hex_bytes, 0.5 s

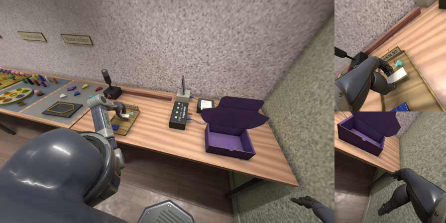R 425 496 9, 0 100 0, 50 0 87, 96, tips 15 -12 123, 21 106 124, 4 106 125, -13 107 122, -28 104 102. L -320 570 551, 1 100 2, -18 2 -98, 23, tips 15 -26 125, 24 -64 125, 6 -63 126, -10 -41 57, -22 -41 52. Base. Head 30 44. Camera 627, 0 70 72, 100 0 0

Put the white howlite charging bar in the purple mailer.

8058017FF8008008000008008008008008008008008008008008008008008008009F68E743F8037FF8B8E9C8008008008008008008008008007F47F77F9800800800800800800800800
